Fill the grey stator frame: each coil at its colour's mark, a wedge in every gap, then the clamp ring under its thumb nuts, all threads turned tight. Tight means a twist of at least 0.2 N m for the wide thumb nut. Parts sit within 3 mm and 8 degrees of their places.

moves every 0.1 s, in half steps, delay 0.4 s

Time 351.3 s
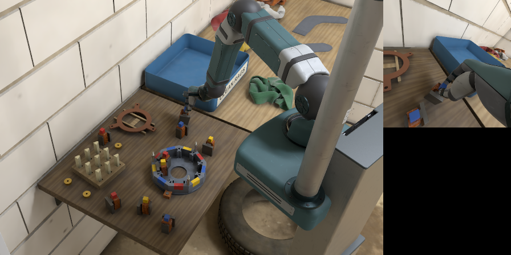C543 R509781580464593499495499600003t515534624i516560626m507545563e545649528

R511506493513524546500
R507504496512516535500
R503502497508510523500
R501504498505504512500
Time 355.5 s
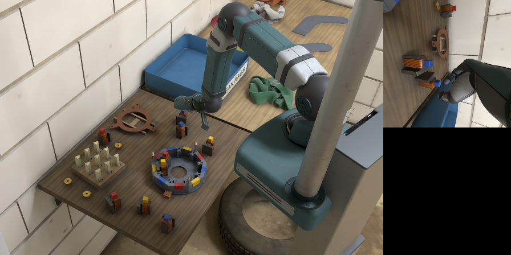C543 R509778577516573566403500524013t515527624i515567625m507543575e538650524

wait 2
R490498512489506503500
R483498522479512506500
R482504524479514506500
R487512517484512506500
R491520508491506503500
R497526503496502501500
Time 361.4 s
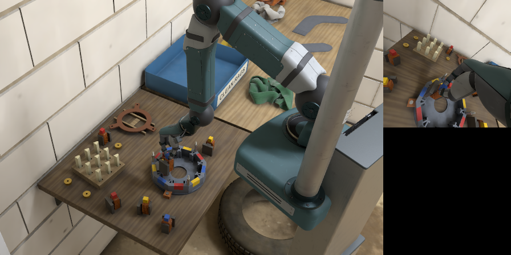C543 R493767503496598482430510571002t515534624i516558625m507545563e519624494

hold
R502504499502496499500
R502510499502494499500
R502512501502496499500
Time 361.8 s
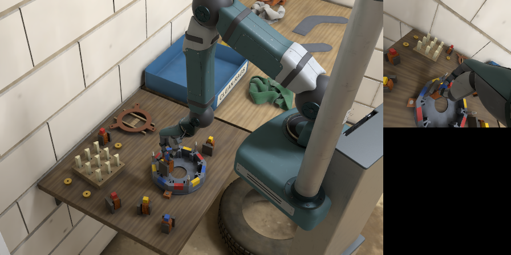C543 R494768503496598482430510571002t516534624i516558625m507545563e519625494

R500510500
R500506500
hold
hold
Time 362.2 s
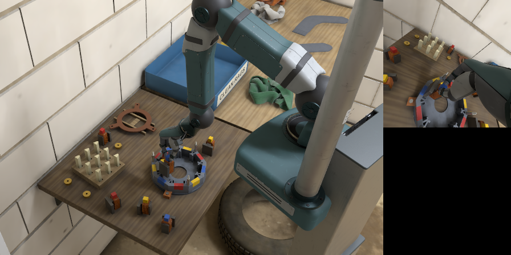C543 R494769503497599483428510569002t516534624i516558625m507545563e518627495

hold
hold
hold
hold
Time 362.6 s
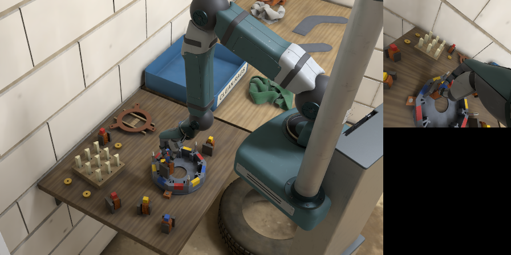C543 R494771503498599483428510569002t516534624i516558625m507545563e518628495

R501498498501498498500
R501500498502494499500
R501500498502494499500
R502500499
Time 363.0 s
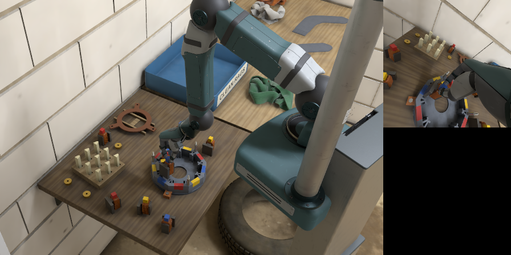C543 R494771503498599483428510569002t516534624i516558625m507545563e518628495

R502500501
R502502501
R500502500
R498502499
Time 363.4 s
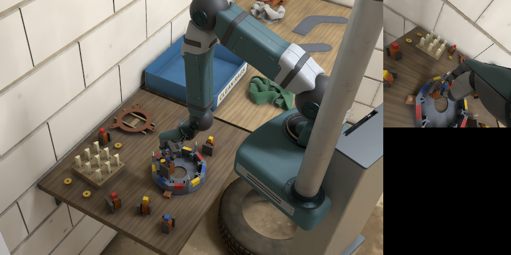C543 R494771503499599485426510567002t516534624i516558625m507545563e518629495

hold
R498502499
R496502499
R496502499
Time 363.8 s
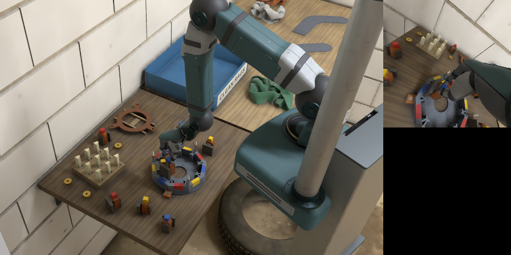C543 R494772503499599485426510567002t516534624i516558625m507545563e517629495

R498502499500498500500
R501504498501498502500
R503504497
hold
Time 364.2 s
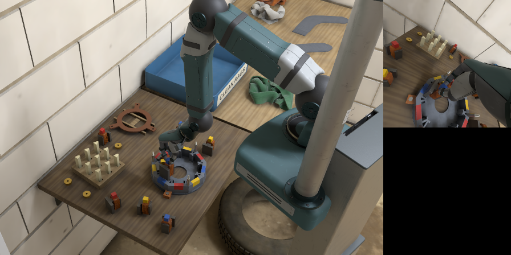C543 R494773503499599485426510567002t516534624i516558625m507545563e517630495

hold
R500498500
hold
R501500498502498501500
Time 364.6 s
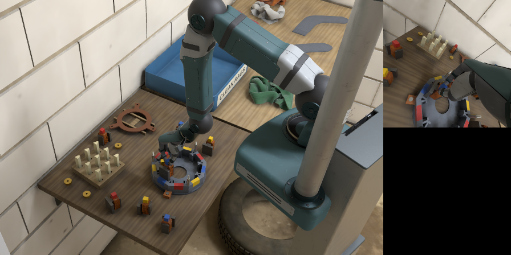C543 R494774503499599485425509566002t516534624i516558625m507545563e516632495

R504502495503498503500
R504508493503498505500
R502514492505498506500
R502520494505498506500
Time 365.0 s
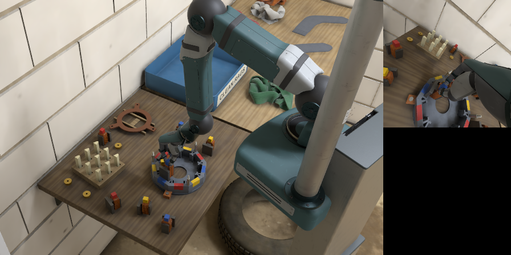C543 R494774503498599486425508566002t516534624i516558625m507545563e516632495

R501524496505498506500
R501524498505498506500t501507498i501494498
R501520498t499500500i500499500
R501512498t500498500i500502500
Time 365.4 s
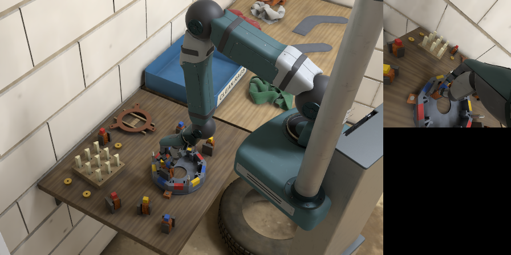C543 R494777501495599488424504565002t516534624i516558625m507545563e515635495

Rt500496500i500504500
Rt501496500i500504500
hold
Rt500497500i500502500m500500502
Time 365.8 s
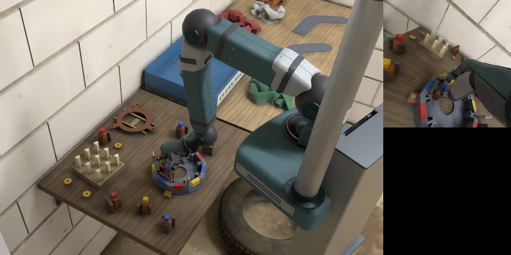C543 R494782501493599491423500564003t515534624i516559625m507545563e513642496

R495490496499500502500t499497500i499503500m500499506
R486470490498502506500t499497500i499503500m499501507
R464452473492506512500i499503500m499499508
R435438451485510523500
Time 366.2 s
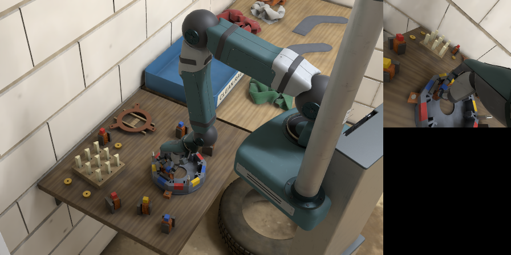C543 R494782501493599491423500564009t516530624i516563625m507545563e513642496

R411450434479514529500m500499504
R399482426471516533500
R397520425467518534500
R397548425465516531500
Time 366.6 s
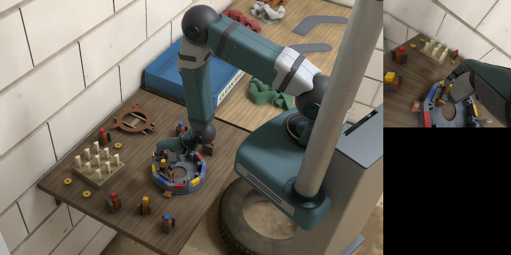C543 R489775497486598487425498566014t515527624i515567625m506544571e513638493

R413550434469512528500
R438530450477510520500m500500501
R465512471486506512500
hold
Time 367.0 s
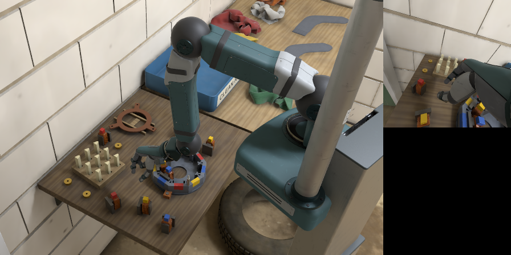C543 R467773482462588471434496575014t515526624i515568625m506543573e507639480

hold
R499500502500500500500
hold
hold
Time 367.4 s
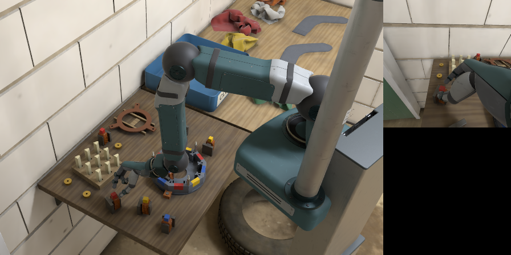C543 R455778472449577461439500579014t515526624i515568625m506543574e502651472

hold
R488504505501498498500
R477512508503498497500
R481522507
R493528504
R499526502
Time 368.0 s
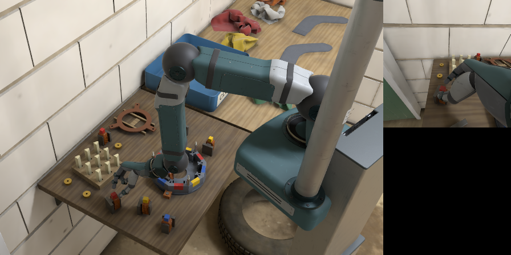C543 R455778472449577461439500579014t515526624i515568625m506543574e502651471

R502518501
hold
hold
Rt500505500i500495500
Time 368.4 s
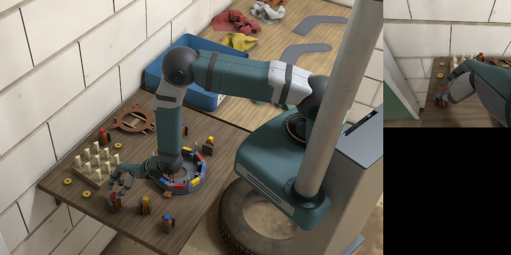C543 R451782473451578462438500579014t515526624i515568625m506543574e502655472

hold
Rt500505500i500495500
R500502500t500504500i501495500
Rt500504500i501495500
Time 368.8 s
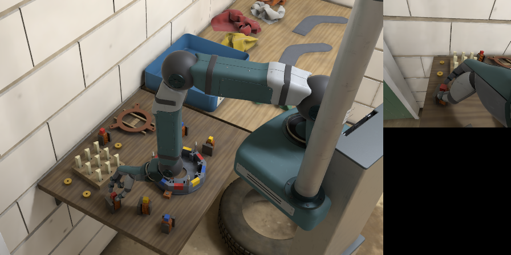C543 R451784473451578462438500579014t515526624i515568625m506543574e502657472

R500500500t500502500i501495500
Rt499499500i500495500
Rt500502499i500498499
Rt501508498i501494498m500500498
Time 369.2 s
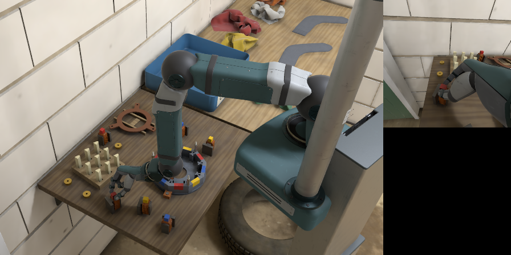C543 R451785473451578462438500579006t515532624i515562625m506543574e502658472

Rt502514496i502490496m500500497
Rt501515496i502488496
Rm500500497
Rm500500497
Rm500500497
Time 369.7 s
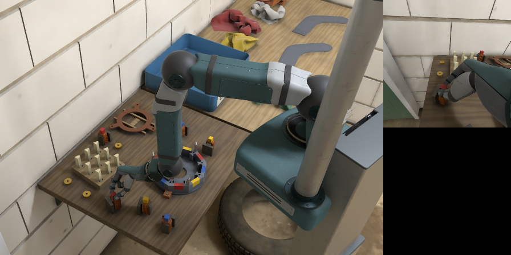C543 R451785473451578462438500579003t515532624i516558625m506543574e502658472

Ri502487495m500500497
R500498500
R500486500t502512496m500500497
R502468501501500498500
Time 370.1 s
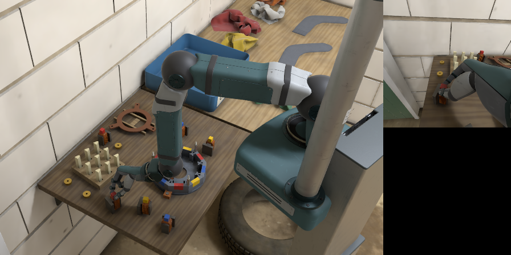C543 R451785473451578462438500579001t515534624i516558625m506543570e502658472

R511438505504496493500m500500497
R526414512511492485500
R544402520521482473500
R560404524529470465500i502488496m500501498
R567422527537460461500
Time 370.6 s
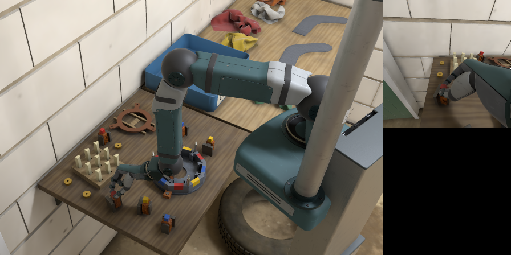C543 R451782474451578462438500579001t515534624i516558625m507544566e502655472

R571444528539450462500
R571468528545442463500
R572486526547434468500
R574496524549428475500
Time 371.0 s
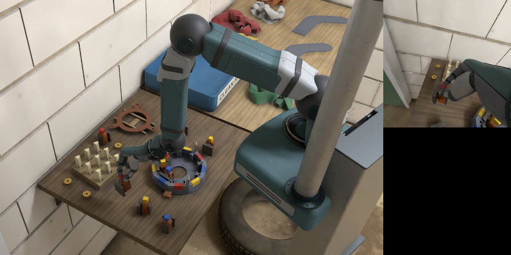C543 R461764478470590469429501571002t515534624i516558625m507544564e508630474

R578500524551426482500
R580502524553430489500
R580502524554438493500
R575502523549450498500
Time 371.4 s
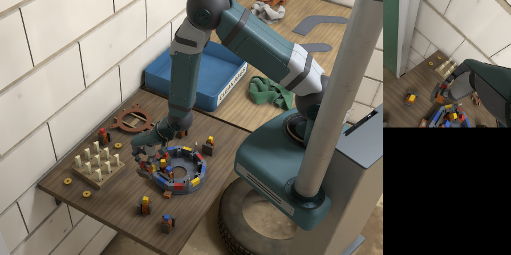C543 R477757484502600494407504537002t515534624i516558625m507545563e516616476

R561506520537466501500
R537518515513492500500
R515528513493512496500
R503528509487518496500
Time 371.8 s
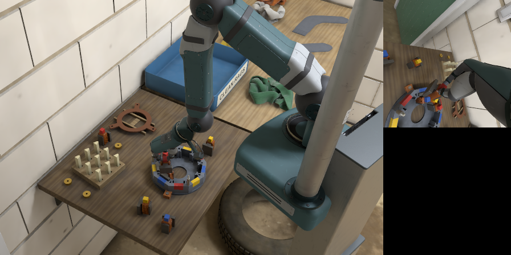C543 R493757491504594534401508491002t516534624i516558625m507545563e517616480

R501522504488516498500
R499520502
R500520500498504499500
R500516500
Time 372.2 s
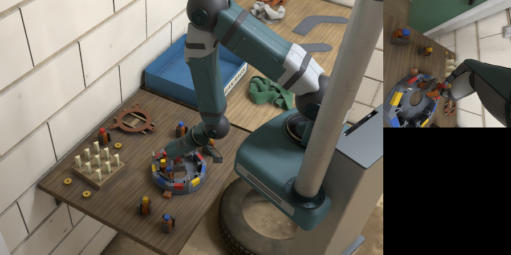C543 R501761494501589546402510482002t516534624i516558625m507545563e515622484

R500512500
hold
hold
hold
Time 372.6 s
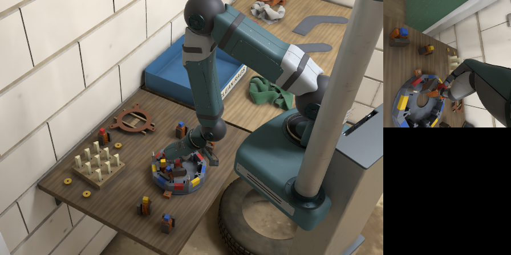C543 R502766494504591541401510488002t516534624i516558625m507545563e514626486

hold
hold
R502498499504494499500
R502498499510486501500
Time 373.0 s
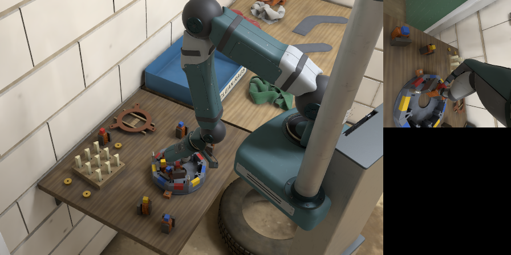C543 R501768494505591541401510488002t516534624i516558625m507545563e513628486

R503500497520478504500
R506502495525474506500
R506502495527472506500
R506500495529474509500
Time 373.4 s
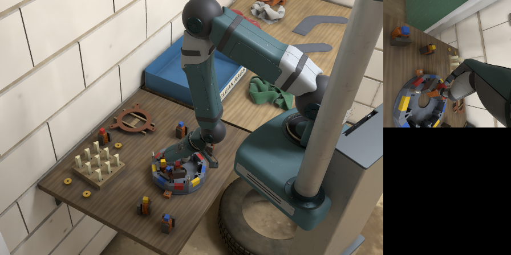C543 R502768494504591542401510487002t516534624i516558625m507545563e513628486

R505500497524478509500
R504500499519486508500
R501500502506496502500
R501498504492508498500
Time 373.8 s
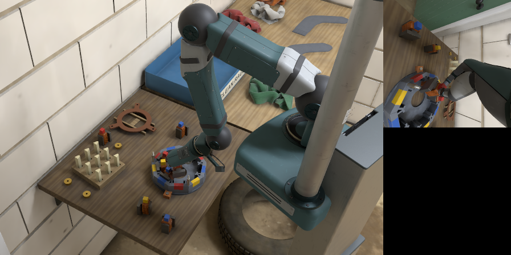C543 R502768494492583556405510471002t516534624i516558625m507545563e511634485

R498496506481518494500
R498494508475524494500
R497494510475528494500
R499494510472530496500
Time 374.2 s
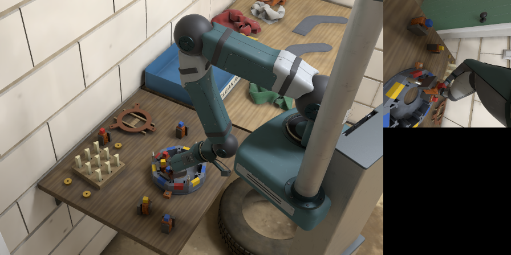C543 R502768494483575564408510463002t517534624i516558625m507545563e509640485

R500496508474530496500
R500496508478528497500t499512496i502487495
R498498506484520499500
R499500504492512500500
